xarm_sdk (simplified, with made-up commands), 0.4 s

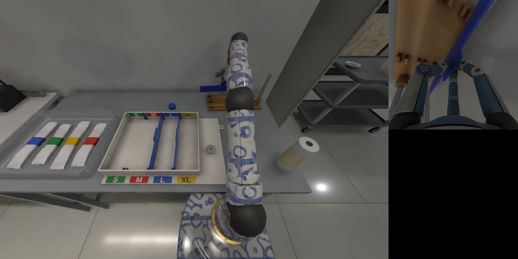R 739 -47 125, 31 -2 -95, 95 6 31, 1, tips 0 -12 146, 6 4 146, -5 4 146. Base. Head 0 52. Camera 16 151 569, 62 0 -78, 0 -100 0
arm.set_servo_cartesian([739.1, -47.2, 124.7, 162.1, 2.5, 93.1])
arm.set_gripper_position(8)
arm.move_thumb(0.0, -12.5, 146.4)
arm.move_index(6.2, 3.6, 145.9)
arm.move_middle(-5.3, 3.5, 146.3)
base.move(0.0, 0.0, 0.0)
head.move(0.0, 51.6)

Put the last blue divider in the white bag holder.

arm.set_servo_cartesian([727.2, -25.7, 155.4, 161.5, 2.5, 94.0])
arm.set_gripper_position(255)
arm.move_thumb(0.0, 19.8, 123.3)
arm.move_index(-29.3, -16.8, 108.5)
arm.move_middle(30.6, -17.8, 107.9)
head.move(-0.1, 51.5)
